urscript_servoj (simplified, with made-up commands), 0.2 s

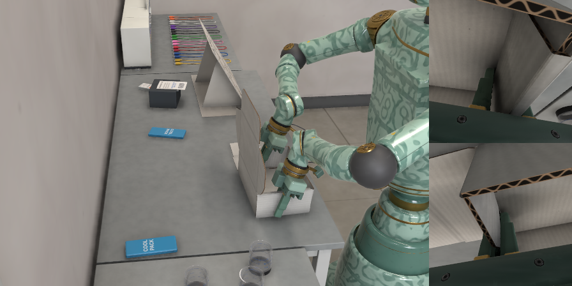R joints 69 33 -91 110 67 -93 106, 467 -110 30, 38 2 -93, -7 100 0, 3. L joints 82 28 -107 106 75 -91 120, 465 121 20, 33 10 -94, -8 99 8, 19. Torso joints 327. Base. Camera 758 1129 856, -10 -85 -51, -99 11 1
right: servoj([1.1993, 0.5804, -1.5896, 1.9214, 1.1775, -1.6223, 1.8546])
right: rq_move(249)
left: servoj([1.4263, 0.4894, -1.8724, 1.8533, 1.3172, -1.5842, 2.1017])
left: rq_move(210)
set_torso([0.327])
set_base([0.000, 0.000, 0.0000])

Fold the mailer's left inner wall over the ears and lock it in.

right: servoj([1.1976, 0.5792, -1.5905, 1.9150, 1.1740, -1.6174, 1.8477])
right: rq_move(255)
left: servoj([1.4217, 0.4826, -1.8796, 1.8516, 1.3033, -1.5936, 2.1214])
